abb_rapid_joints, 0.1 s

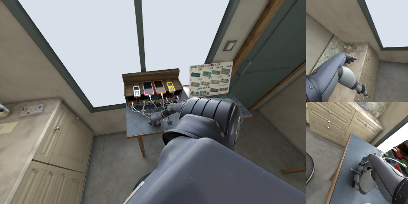R joints -26 56 -11 90 98 -29 -63, 328 -392 -5, -1 8 -100, 82 57 4, 7, tips 17 32 105, 18 63 108, 6 43 74, -10 41 65, -21 39 60. L joints 84 15 -50 88 45 -108 51, 606 61 521, 0 0 -100, -100 0 0, 96, tips 15 12 123, 21 -106 124, 4 -106 125, -13 -107 122, -28 -104 102. Torso joints 909. Base. Head -53 50. Camera 95 -60 756, 39 -51 -76, -79 -61 0
T_ROB_R: MoveAbsJ [-25.7,55.6,-10.9,89.7,98.3,-28.6,-62.7], vmax, fine, tool0;
T_ROB_R: g_MoveTo 6.5;
T_ROB_R: Set_thumb [17.0,31.6,105.2];
T_ROB_R: Set_index [17.7,63.2,107.6];
T_ROB_R: Set_middle [6.3,43.1,74.0];
T_ROB_R: Set_ring [-10.0,40.6,65.4];
T_ROB_R: Set_little [-21.1,39.2,59.6];
T_ROB_L: MoveAbsJ [84.0,15.3,-50.4,88.2,45.5,-107.9,50.6], vmax, fine, tool0;
T_ROB_L: g_MoveTo 96.0;
T_ROB_L: Set_thumb [15.1,12.0,123.1];
T_ROB_L: Set_index [21.1,-105.6,124.2];
T_ROB_L: Set_middle [4.0,-106.2,125.3];
T_ROB_L: Set_ring [-12.6,-106.9,121.5];
T_ROB_L: Set_little [-28.1,-104.4,102.2];
Set_torso [908.8];
Set_base [0.0,0.0,0.0];
Set_head [-52.6,49.7];

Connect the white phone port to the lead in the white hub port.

T_ROB_R: MoveAbsJ [-25.3,55.1,-11.1,89.2,98.4,-28.8,-63.2], vmax, fine, tool0;
T_ROB_R: g_MoveTo 7.3;
T_ROB_R: Set_thumb [16.8,31.2,106.2];
T_ROB_R: Set_index [17.5,63.1,107.5];
T_ROB_R: Set_middle [6.3,43.3,74.0];
T_ROB_R: Set_ring [-10.0,40.7,65.2];
T_ROB_R: Set_little [-21.3,39.2,59.2];
T_ROB_L: MoveAbsJ [84.1,15.1,-50.5,87.9,45.5,-107.9,50.5], vmax, fine, tool0;
Set_base [0.1,-0.2,0.0];
